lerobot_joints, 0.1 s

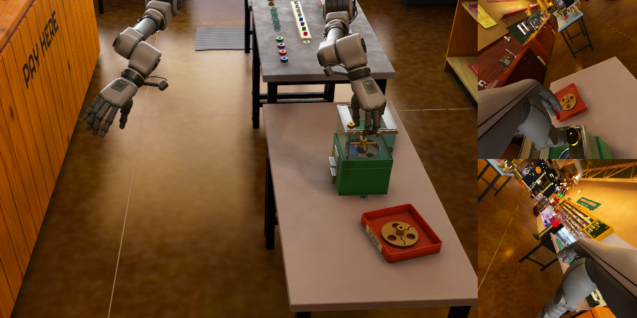R joints 25 6 67 156 37 -161, 684 -274 284, 31 -29 -90, 92 -15 37, 96, tips 15 -12 123, 26 105 124, 5 106 125, -16 106 122, -40 102 103. L joints 4 10 90 -14 -65 43, 490 398 256, 0 0 -100, -78 -62 0, 35, tips 12 -21 125, 23 -71 125, 5 -71 125, -11 -40 66, -27 -37 59. Torso joints 672. Base. Camera 1970 384 1179, -79 -18 -58, -22 98 -1
{"right_j1.pos": 24.9, "right_j2.pos": 5.6, "right_j3.pos": 66.8, "right_j4.pos": 156.0, "right_j5.pos": 37.0, "right_j6.pos": -160.9, "right_grip.pos": 100, "right_thumb_x.pos": 15.0, "right_thumb_y.pos": -12.1, "right_thumb_z.pos": 123.1, "right_index_x.pos": 25.9, "right_index_y.pos": 105.4, "right_index_z.pos": 124.4, "right_middle_x.pos": 5.0, "right_middle_y.pos": 106.3, "right_middle_z.pos": 125.3, "right_ring_x.pos": -16.1, "right_ring_y.pos": 106.2, "right_ring_z.pos": 121.7, "right_little_x.pos": -39.7, "right_little_y.pos": 102.0, "right_little_z.pos": 103.2, "left_j1.pos": 3.6, "left_j2.pos": 9.9, "left_j3.pos": 89.6, "left_j4.pos": -14.4, "left_j5.pos": -65.0, "left_j6.pos": 43.4, "left_grip.pos": 36, "left_thumb_x.pos": 11.5, "left_thumb_y.pos": -21.0, "left_thumb_z.pos": 124.5, "left_index_x.pos": 22.6, "left_index_y.pos": -70.8, "left_index_z.pos": 125.4, "left_middle_x.pos": 5.0, "left_middle_y.pos": -71.2, "left_middle_z.pos": 125.1, "left_ring_x.pos": -11.3, "left_ring_y.pos": -40.3, "left_ring_z.pos": 65.6, "left_little_x.pos": -27.0, "left_little_y.pos": -37.3, "left_little_z.pos": 59.1, "t1.pos": 672.2, "forward.pos": 0.0, "left.pos": 0.0, "turn_left.pos": 0.0}

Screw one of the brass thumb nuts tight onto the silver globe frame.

{"right_j1.pos": 24.9, "right_j2.pos": 5.7, "right_j3.pos": 66.8, "right_j4.pos": 156.2, "right_j5.pos": 37.0, "right_j6.pos": -161.0, "right_grip.pos": 100, "right_thumb_x.pos": 15.0, "right_thumb_y.pos": -12.0, "right_thumb_z.pos": 123.1, "right_index_x.pos": 25.9, "right_index_y.pos": 105.4, "right_index_z.pos": 124.4, "right_middle_x.pos": 5.0, "right_middle_y.pos": 106.3, "right_middle_z.pos": 125.3, "right_ring_x.pos": -16.1, "right_ring_y.pos": 106.2, "right_ring_z.pos": 121.8, "right_little_x.pos": -39.7, "right_little_y.pos": 102.0, "right_little_z.pos": 103.2, "left_j1.pos": 5.7, "left_j2.pos": 7.7, "left_j3.pos": 87.6, "left_j4.pos": -16.4, "left_j5.pos": -64.8, "left_j6.pos": 43.3, "left_grip.pos": 30, "left_thumb_x.pos": 15.5, "left_thumb_y.pos": -27.0, "left_thumb_z.pos": 123.5, "left_index_x.pos": 22.9, "left_index_y.pos": -71.2, "left_index_z.pos": 125.4, "left_middle_x.pos": 5.0, "left_middle_y.pos": -71.9, "left_middle_z.pos": 125.1, "left_ring_x.pos": -11.6, "left_ring_y.pos": -40.6, "left_ring_z.pos": 65.4, "left_little_x.pos": -27.2, "left_little_y.pos": -37.2, "left_little_z.pos": 59.2, "t1.pos": 672.2, "forward.pos": 0.2, "left.pos": -0.1, "turn_left.pos": 0.0}
